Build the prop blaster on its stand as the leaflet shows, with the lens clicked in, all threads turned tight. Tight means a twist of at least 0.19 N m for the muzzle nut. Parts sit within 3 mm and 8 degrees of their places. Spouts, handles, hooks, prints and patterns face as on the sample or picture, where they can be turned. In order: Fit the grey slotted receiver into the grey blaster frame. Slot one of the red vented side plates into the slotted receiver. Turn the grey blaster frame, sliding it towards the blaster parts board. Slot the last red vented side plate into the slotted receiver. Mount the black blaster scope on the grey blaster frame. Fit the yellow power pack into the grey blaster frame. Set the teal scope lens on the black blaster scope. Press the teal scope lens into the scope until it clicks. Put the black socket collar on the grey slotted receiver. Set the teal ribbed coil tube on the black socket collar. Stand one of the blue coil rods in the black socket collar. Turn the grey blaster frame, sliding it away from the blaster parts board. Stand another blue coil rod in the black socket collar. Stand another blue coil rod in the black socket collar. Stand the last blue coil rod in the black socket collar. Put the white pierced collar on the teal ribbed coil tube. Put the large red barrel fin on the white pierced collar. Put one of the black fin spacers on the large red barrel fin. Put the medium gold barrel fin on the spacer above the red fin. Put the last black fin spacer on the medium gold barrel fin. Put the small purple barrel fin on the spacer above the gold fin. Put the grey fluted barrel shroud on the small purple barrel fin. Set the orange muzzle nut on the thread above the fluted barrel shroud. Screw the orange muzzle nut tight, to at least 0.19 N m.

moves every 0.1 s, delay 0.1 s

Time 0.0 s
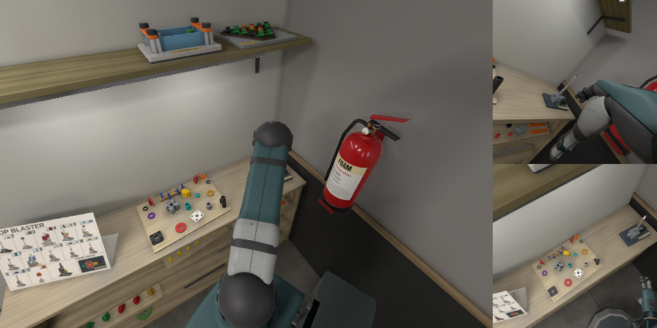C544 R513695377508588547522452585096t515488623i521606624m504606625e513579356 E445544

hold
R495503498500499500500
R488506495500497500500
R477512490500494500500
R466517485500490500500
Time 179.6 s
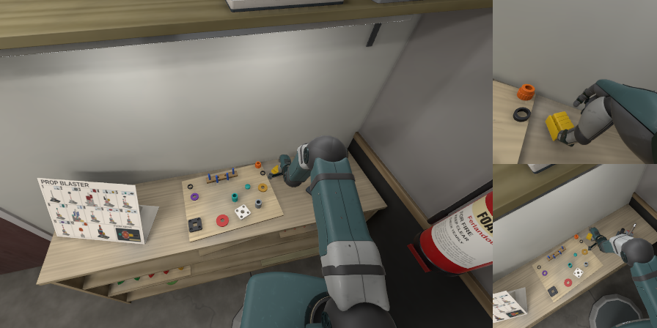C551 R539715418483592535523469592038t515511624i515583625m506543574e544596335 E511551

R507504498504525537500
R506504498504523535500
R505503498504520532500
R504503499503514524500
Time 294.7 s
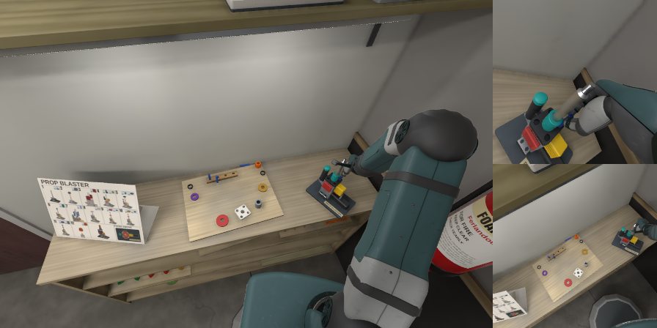C551 R602683386493599508554497584001t516534624i516556626m507545565e572559311 E511551

Rt500498500i500502500
Rt501496500i500504500
Rt500497500
Ri499506500m500500501
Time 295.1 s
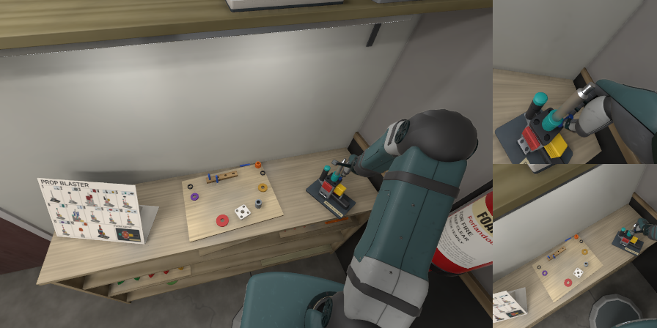C551 R602683386493599508554497584005t516531624i516557626m507545565e572559311 E511551

Rt499501500m500501503
Rm500499506
R500496500
R500489499m500500502
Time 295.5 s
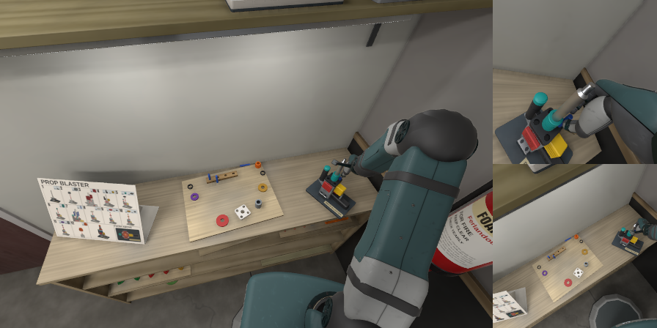C551 R602683386493599508554497584008t516531624i515563626m507545568e572559311 E511551

R498484494m500500502
R494483485
R490485476m500500502
R486486470500500500500m500500502
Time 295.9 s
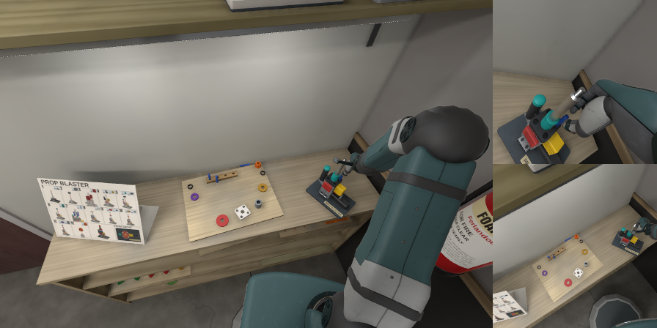C551 R601677383493599508554497584008t516531624i515563626m507544572e570554307 E511551

R479488474500499500500
R471493485500496500500
R470498496499494500500
R476500504499495500500
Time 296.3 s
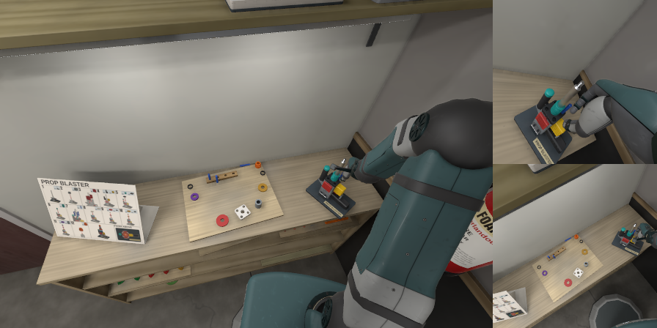C551 R592672373493599509552496585008t516531624i515563626m507544574e566547300 E511551

R485501505500497500500
R492501503
hold
hold
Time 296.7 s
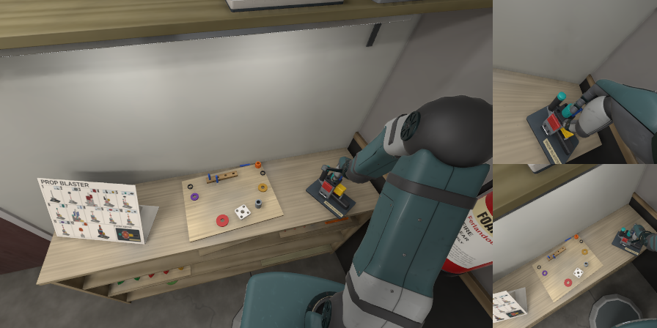C551 R585673374493599508547496588008t516531624i515563626m507544574e563546301 E511551

hold
hold
R505505497501504502500t499488501i500511500
R511511493502508504500
R520519489505514506500
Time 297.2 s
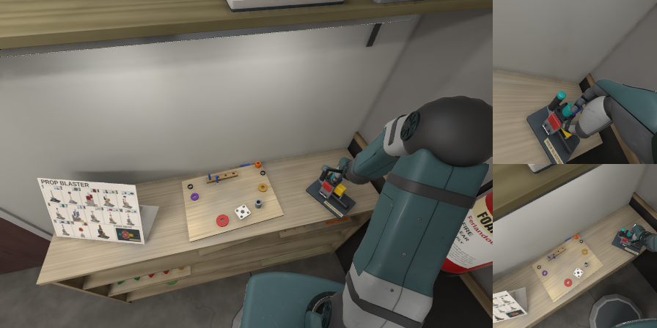C551 R587674374491599509551496586016t515525625i515569626m507544574e563547301 E511551

R526527485507519508500t500496500
R531534483508522509500
R533538484509523509500
R532543488509521509500
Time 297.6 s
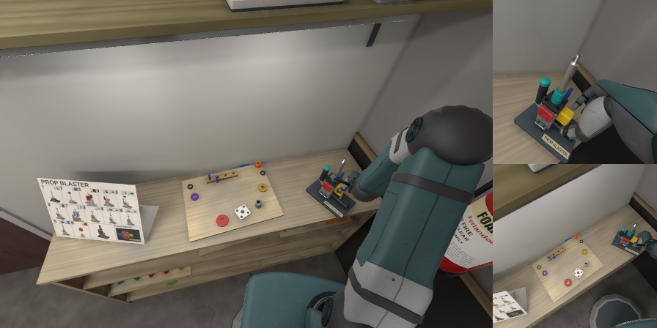C551 R597686368484596523573496568025t515519625i515574626m507544574e571554306 E511551

R529546493508518508500
R525545498507515507500
R521541499507513505500
R515530498505509504500
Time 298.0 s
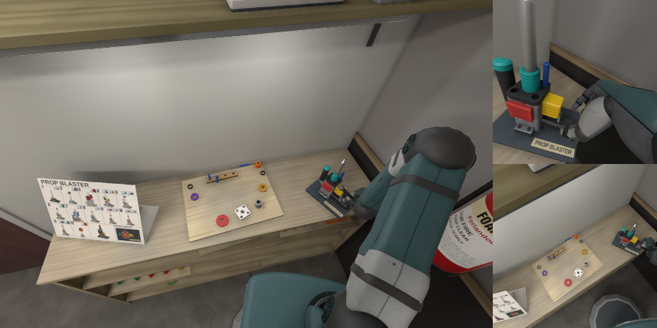C551 R608705367480590538588499547025t515519625i515574626m507544574e583571314 E511551

R510520499503506502500
R505509499
R502503499
R501499500500500500500
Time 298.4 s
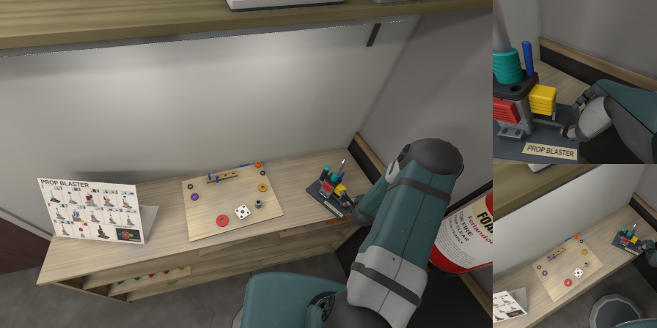C551 R611712367481588543591500541025t515519625i515574626m507544574e588581317 E511551

hold
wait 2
R501508500
R501516500
R501518500
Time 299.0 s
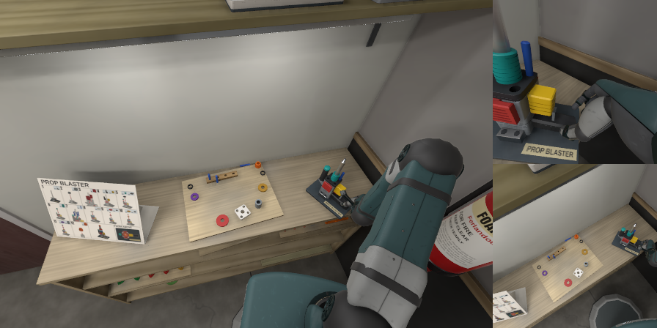C551 R612713367481588543591500540025t515519625i515574626m507544574e588582317 E511551

R501514500
R500507499
hold
R500500500
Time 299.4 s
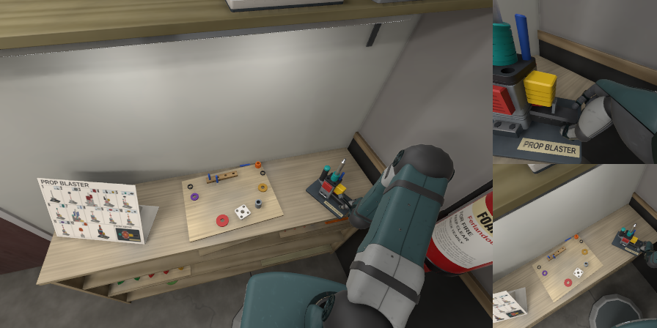C551 R612719367481588543591500540025t515519625i515574626m507544574e589587319 E511551

hold
Rt500507500i500494500
hold
Rt500507500i500494500
Rt500506500i500494500
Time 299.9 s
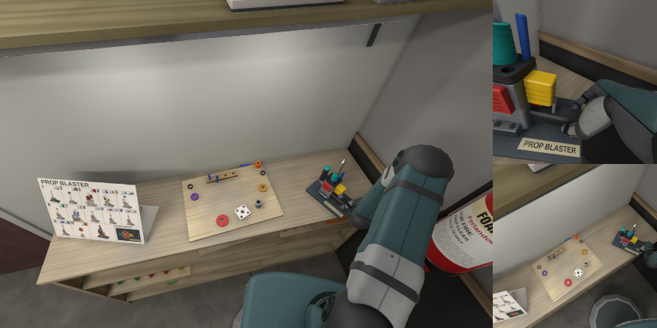C551 R612719367481588543591500540017t515524625i515569626m507544574e589587319 E511551

Rt500500499i500496500
Rt501512497i501488497m500500499
Rt502524492i503477492m500500497
Rt504533488i505470487
Rm500500497
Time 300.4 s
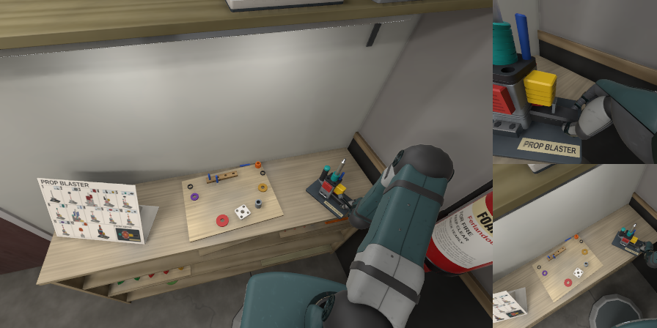C551 R612719367481588543591500540014t514526624i515566626m507544572e589587319 E511551

Ri505470487m500500497
Rm500500497
Rm500500497
hold
Rm500500497
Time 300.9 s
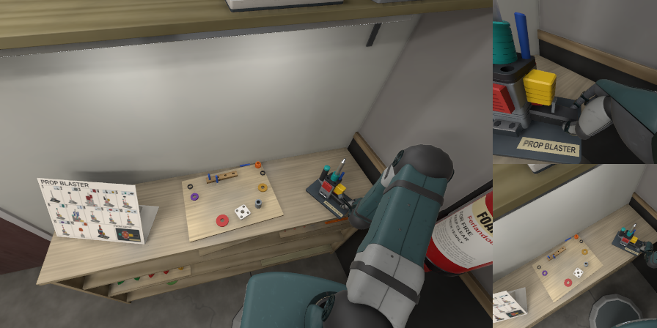C551 R612719367481588543591500540013t515527624i518566626m507544567e589587319 E511551

hold
R501499501m500500497
R503499504498498499500
R505498507496496498500
R507498510495494497500
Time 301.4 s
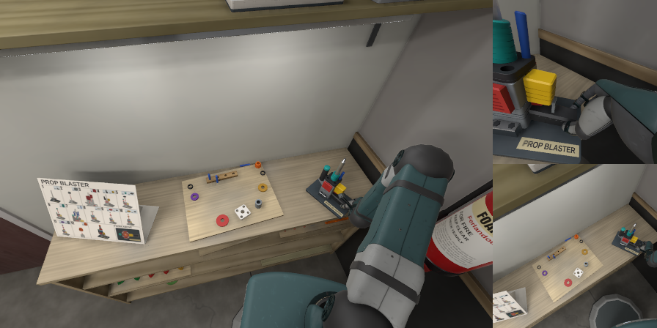C551 R612719367480589541591501542013t515527624i518565625m507544563e590587319 E511551

R509499513495494496500
R510499514495494496500t505534488i502473489m500501499
R511498515496494496500
R511499516496494496500t505535487i502476489
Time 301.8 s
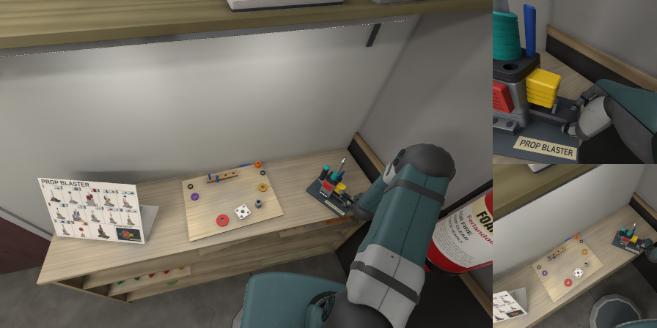C551 R615719371481593531587501550015t515523625i518562625m507545563e589586319 E511551

R511499515496494496500
R511498514496494496500t504536487i503475488
R513499515497494496500
R514499515497494496500
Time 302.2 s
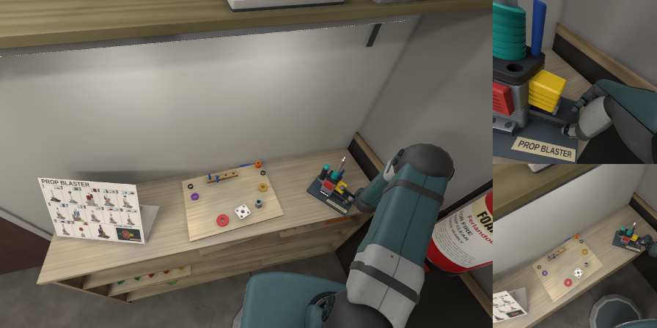C551 R618719375482596523582501557016t514521625i516560624m507545562e589586319 E511551

R513500512497494496500
R512499511497494496500
R514499513497494496500
R515499514498494496500
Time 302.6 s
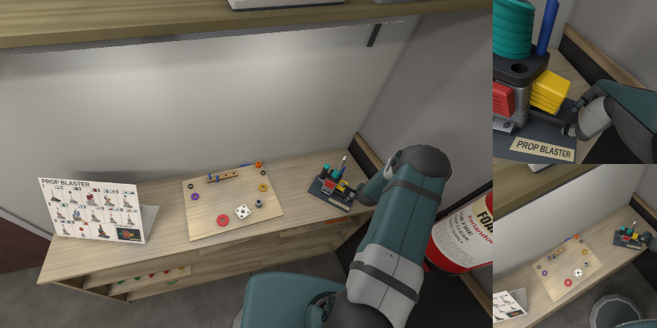C551 R621719379485598515576502564017t514520625i516559624m507545562e589588320 E511551

R515499514498495495500
R515499513499495495500
R515499511499496496500
R513499508500497497500
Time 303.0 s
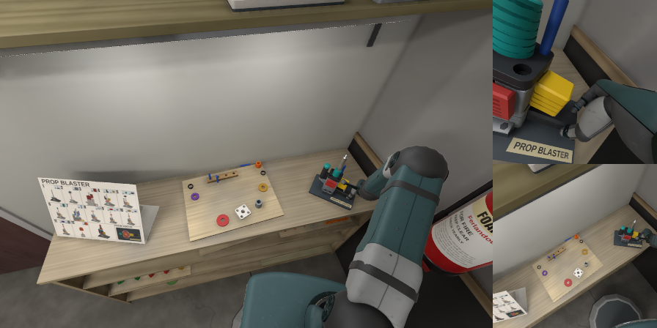C551 R623719382488599510571502571018t515518625i516557623m507545562e590589320 E511551

hold
hold
hold
hold
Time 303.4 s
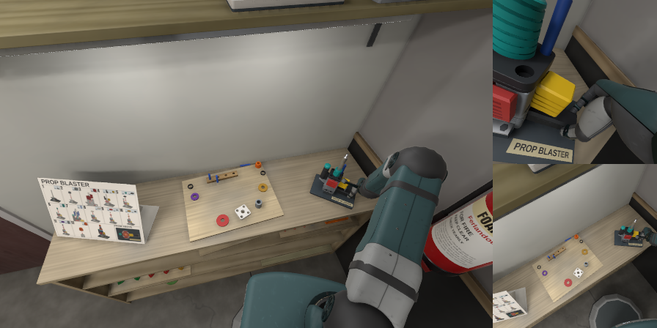C551 R624719384489599508569502572018t514519625i516558623m507545562e589590320 E511551

hold
hold
hold
R509500503500499498500
R512500506499497497500
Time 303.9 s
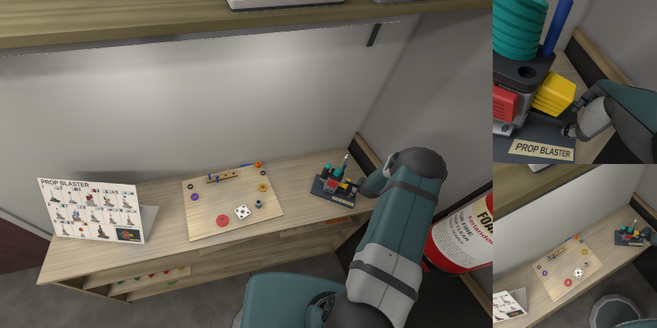C551 R625719384489599509569501572017t513520625i516559624m507545562e589590320 E511551

R514499508499496496500
R516499510499496496500
R518499511499496496500
R519499512500496496500
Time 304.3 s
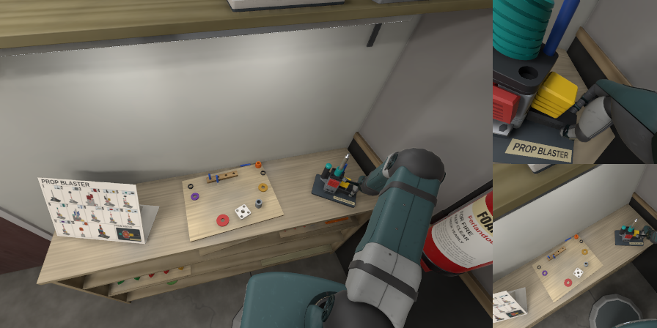C551 R627719386492600504565502576019t514517625i516556623m507545562e590592321 E511551

R519499513500496495500
R516500510499496496500
R514499508499496496500
R516499510500496495500
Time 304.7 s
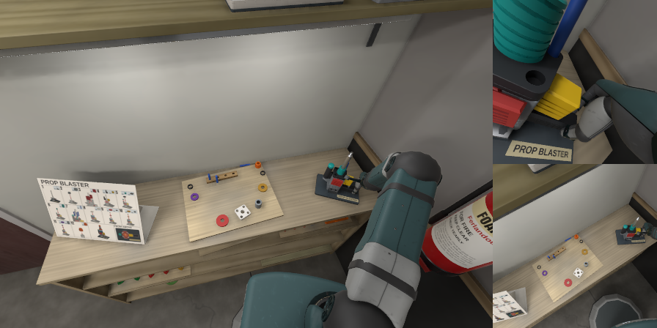C551 R631719390495600501560502580018t513518625i516557623m507545562e590595321 E511551

R518499511500496495500
R517499510500496496500i503482491
R515499508
Rt505539488i502478489
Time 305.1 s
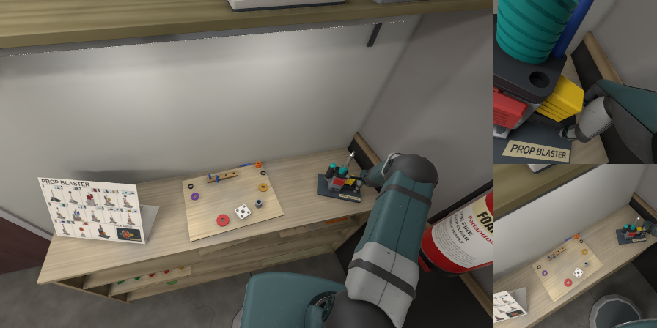C551 R634719393500600498555502584018t514519625i519558624m507545562e591598321 E511551

hold
Rt501537488i497476488
Rt505537488i502477489
Rt507537488i503476488
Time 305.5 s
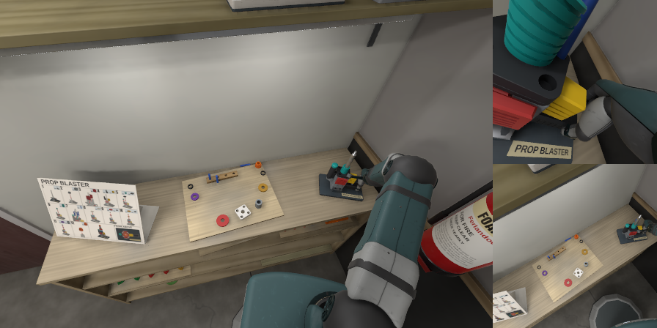C551 R635719394500600498554501584017t513520625i517559624m507545562e591599321 E511551

R505500499501500499500
Ri501475487
R504500499t504528492i500479490
Rt502510499i500493498
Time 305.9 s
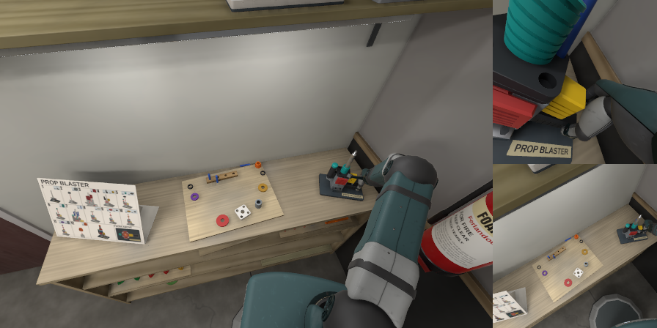C551 R636719394501600498554501584017t514521625i519560624m507545562e591599321 E511551

R504500499t501499500i502501500
Rt502497500i503503501
Rt501496499i501505500
Rt501496499i500513501m500499505
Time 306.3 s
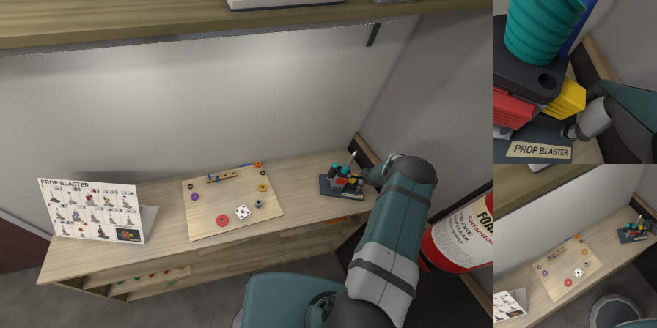C551 R636719394501600499554500584021t514517625i519561624m507545562e591599321 E511551

Rt501499500i498511501m500498507
Rt501502500i497508501m499499508
Rm499500506
Rt500503500m500500505
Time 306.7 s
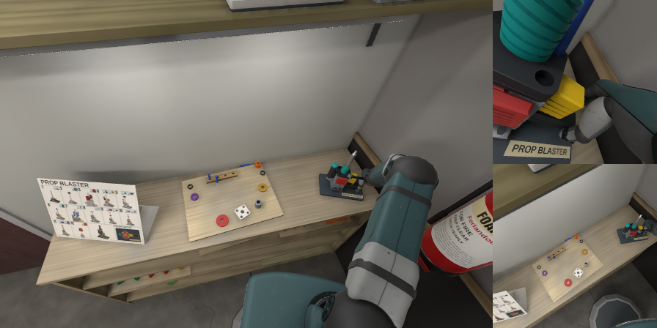C551 R636719394501600499554500584028t515515625i517574626m507543569e591599321 E511551

Rt500502500m500500503
hold
R500499500i499501500
R500492500
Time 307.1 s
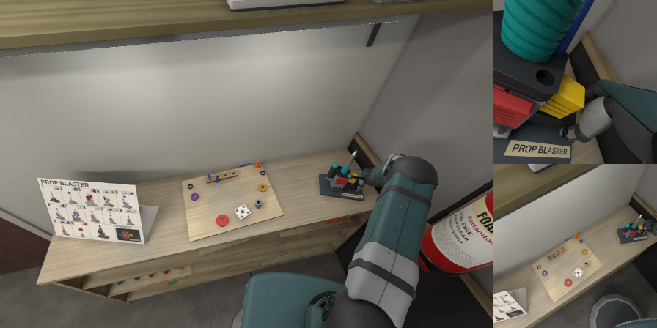C551 R636719394501600499554500584027t515517625i516575626m506543574e591599321 E511551

R500485500t501502500
R500482500
R500484500
R500490500t500500499
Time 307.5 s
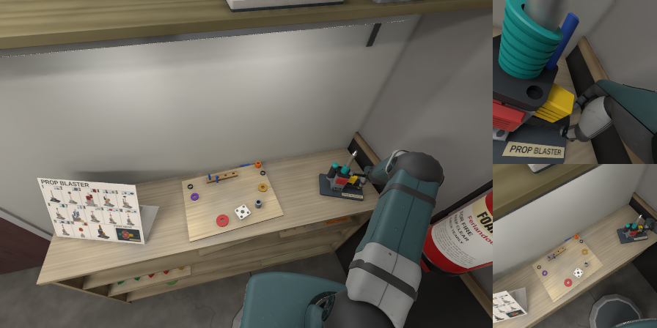C551 R636713394502600499554500584026t515519625i515575626m506543574e591595320 E511551

Rt500499500
hold
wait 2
R501493502500501501500t500512500i500486500
R501484505499502503500
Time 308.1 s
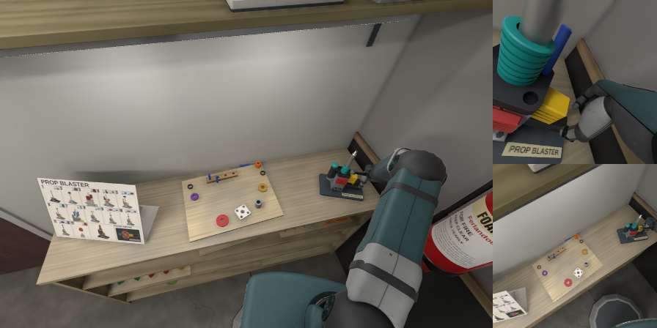C551 R636711394501600499554500584027t515518625i515575626m506543574e590593320 E511551

R499472509497504506500t500512500i500491499
R495464513496506508500t500505500i501496499
R489455517495507510500t500500499i501497499
R483450519493508512500t500504498i501492498m500500499
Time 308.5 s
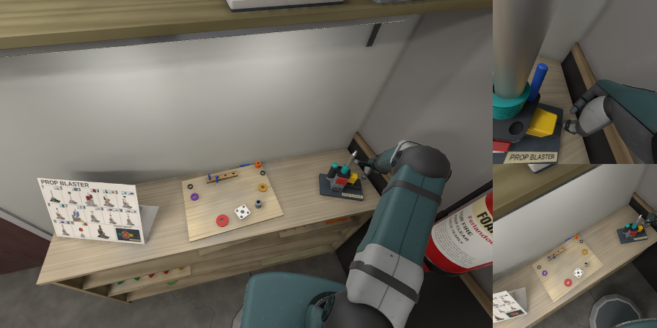C551 R635701397493600496559507581007t515531625i515562625m506543574e589587319 E511551

R477449520492508512500t499500500i499500500m500500501
R474454518492508512500t500508498i500495498m500500499
R473466514492507510500t501515496i502488496m500500497
R474480508493506508500t502519493i503483493
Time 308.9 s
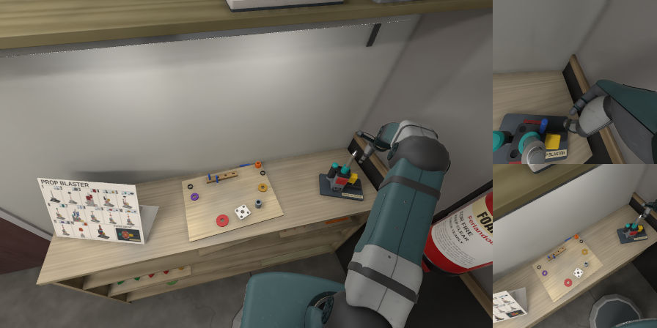C551 R626680405475596488565526572003t515533624i516558624m506543574e583582320 E511551

R474495502494505507500t500494502i499508502m500500502
R477504498495504505500i498510503m500500502
R484508497496503503500m500500502
R492508498
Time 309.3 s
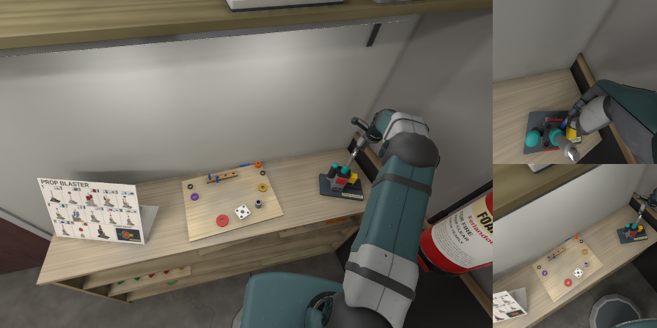C551 R615676406465592482567538564000t515536623i516558624m506543574e580582322 E511551

R497506499499500501500
hold
R500500500500500500500
hold
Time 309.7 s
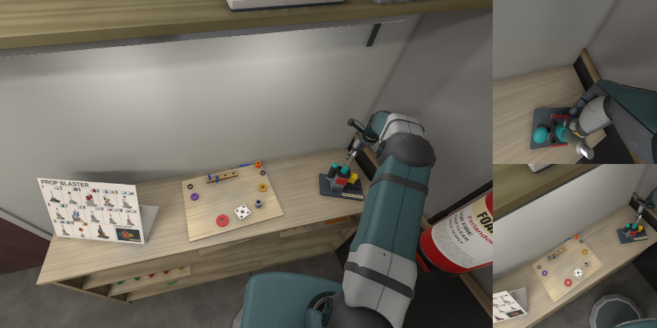C551 R613678405463591480567541562004t515533624i515561625m506544574e579583323 E511551

hold
R499505500
R498510500
R499510500
R500507499
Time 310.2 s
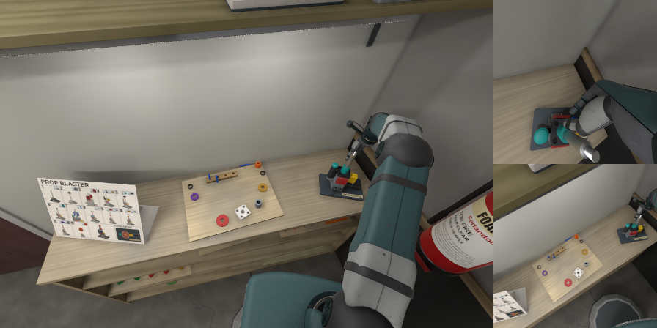C551 R612681406463591480567541562004t515533624i515561625m506544574e579584323 E511551

R501504497
R501501495
R501499495
R501499496500501500500
